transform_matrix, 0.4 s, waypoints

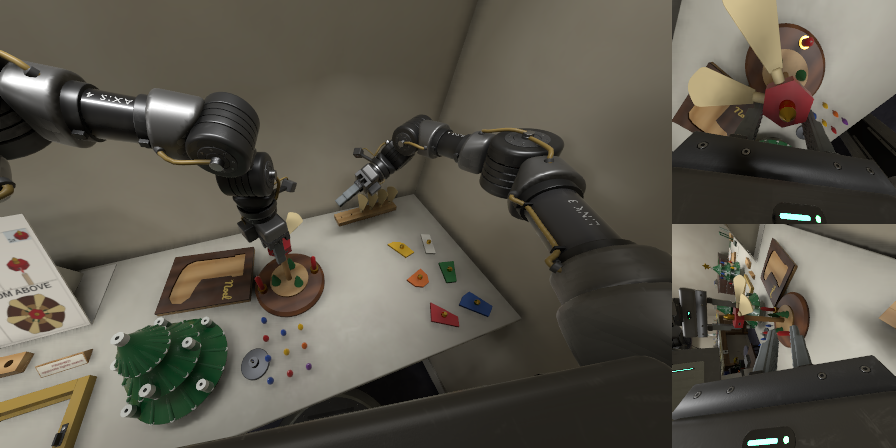R 607 -100 174, -30 82 -49, 62 -22 -75, 18. L 454 85 184, 0 0 -100, -83 -56 0, 51. Base. Camera 129 -12 607, 67 -10 -74, -15 -99 0
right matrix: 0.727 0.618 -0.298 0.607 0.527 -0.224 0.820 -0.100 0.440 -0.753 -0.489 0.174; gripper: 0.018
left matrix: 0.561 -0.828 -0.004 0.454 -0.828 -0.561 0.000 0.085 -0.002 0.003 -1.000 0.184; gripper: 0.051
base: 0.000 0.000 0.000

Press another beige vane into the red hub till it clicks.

right matrix: 0.712 0.678 -0.181 0.637 0.597 -0.449 0.665 -0.132 0.369 -0.582 -0.725 0.167
left matrix: 0.776 -0.630 -0.004 0.450 -0.630 -0.776 0.000 0.082 -0.003 0.002 -1.000 0.184; gripper: 0.042
base: 0.001 0.000 0.000
